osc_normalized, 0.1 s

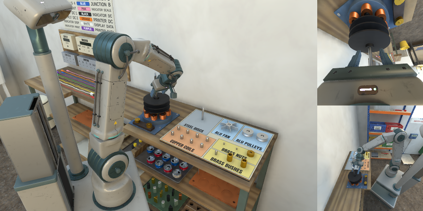R 354 370 161, -15 63 -76, -97 -22 0, 56. Base. Camera 78 -622 668, 23 84 -49, 96 -29 -4

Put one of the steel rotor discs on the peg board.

[-0.005, 0.035, -0.045, 0.000, 0.000, 0.000, -0.01, 0.000, 0.000, 0.000]
